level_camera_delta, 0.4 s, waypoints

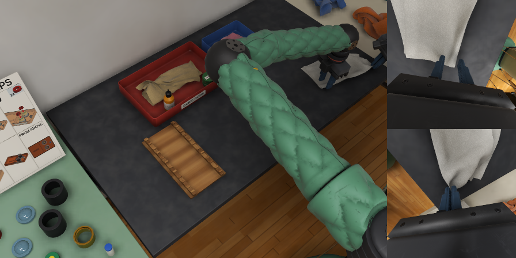R 684 1067 1077, -16 97 20, -41 -25 88, 3. L 479 1066 990, -1 100 1, 43 2 -90, 32. Base. Camera 1091, 0 81 59, 100 0 0

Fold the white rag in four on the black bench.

R500500500500500500501 L501510498 B500500500
